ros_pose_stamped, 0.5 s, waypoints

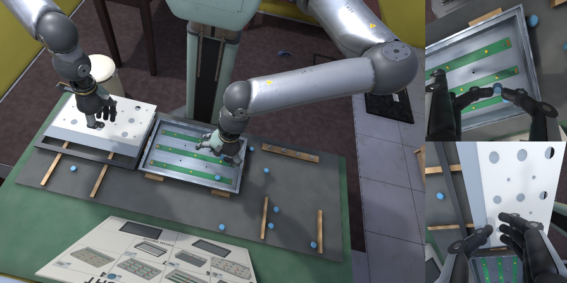R 450 -242 947, 1 0 -100, -100 0 -1, 10, tips 0 -15 145, 23 13 146, 0 13 146, -23 13 146. L 456 148 901, 0 1 -100, 43 90 1, 11, tips 0 17 129, 23 -91 139, 0 -12 131, -23 -82 142. Base. Camera 791 114 1608, -48 -1 -88, -21 97 11
right_pose: {position: {x: 0.4500, y: -0.2422, z: 0.9467}, orientation: {x: -0.706, y: 0.709, z: -0.001, w: 0.004}}
right_gripper: {position: 0.0098}
right_thumb: {thumb_x: 0.0000, thumb_y: -0.0145, thumb_z: 0.1448}
right_index: {index_x: 0.0230, index_y: 0.0130, index_z: 0.1464}
right_middle: {middle_x: 0.0000, middle_y: 0.0130, middle_z: 0.1463}
right_ring: {ring_x: -0.0230, ring_y: 0.0131, ring_z: 0.1464}
left_pose: {position: {x: 0.4561, y: 0.1484, z: 0.9008}, orientation: {x: 0.218, y: 0.976, z: 0.004, w: 0.001}}
left_gripper: {position: 0.0112}
left_thumb: {thumb_x: 0.0000, thumb_y: 0.0172, thumb_z: 0.1290}
left_index: {index_x: 0.0230, index_y: -0.0911, index_z: 0.1386}
left_middle: {middle_x: 0.0000, middle_y: -0.0116, middle_z: 0.1308}
left_ring: {ring_x: -0.0230, ring_y: -0.0823, ring_z: 0.1424}
base: {forward: 0.0000, left: 0.0000, turn_left: 0.000}

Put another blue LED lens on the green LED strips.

right_pose: {position: {x: 0.4499, y: -0.2423, z: 0.9467}, orientation: {x: -0.706, y: 0.709, z: -0.001, w: 0.004}}
right_gripper: {position: 0.0104}
right_thumb: {thumb_x: 0.0000, thumb_y: -0.0155, thumb_z: 0.1454}
right_index: {index_x: 0.0230, index_y: 0.0136, index_z: 0.1465}
right_middle: {middle_x: 0.0000, middle_y: 0.0137, middle_z: 0.1465}
right_ring: {ring_x: -0.0230, ring_y: 0.0137, ring_z: 0.1465}
left_pose: {position: {x: 0.4545, y: 0.1496, z: 0.8830}, orientation: {x: 0.218, y: 0.976, z: 0.004, w: 0.001}}
left_gripper: {position: 0.0000}
left_thumb: {thumb_x: 0.0000, thumb_y: 0.0143, thumb_z: 0.1274}
left_index: {index_x: 0.0230, index_y: -0.0915, index_z: 0.1385}
left_middle: {middle_x: 0.0000, middle_y: -0.0063, middle_z: 0.1280}
left_ring: {ring_x: -0.0230, ring_y: -0.0824, ring_z: 0.1424}
base: {forward: 0.0001, left: 0.0000, turn_left: 0.000}
